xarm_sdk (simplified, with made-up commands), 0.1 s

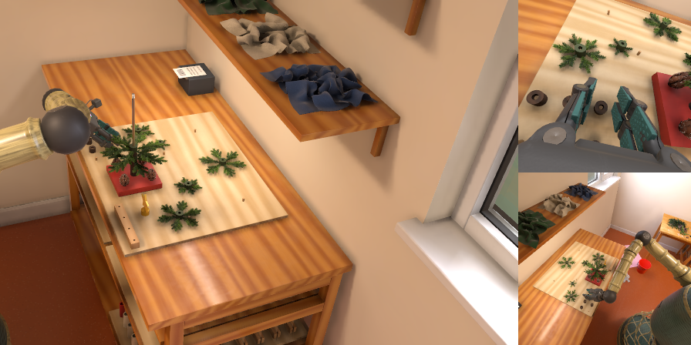R 660 271 867, 70 12 -71, 17 -99 0, 38. Camera 700 -1456 2084, 21 77 -61, 98 -18 12
arm.set_servo_cartesian([659.9, 271.0, 867.1, 179.7, -44.8, 9.9])
arm.set_gripper_position(286)

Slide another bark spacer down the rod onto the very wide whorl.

arm.set_servo_cartesian([659.2, 270.6, 864.5, 179.7, -44.9, 9.9])
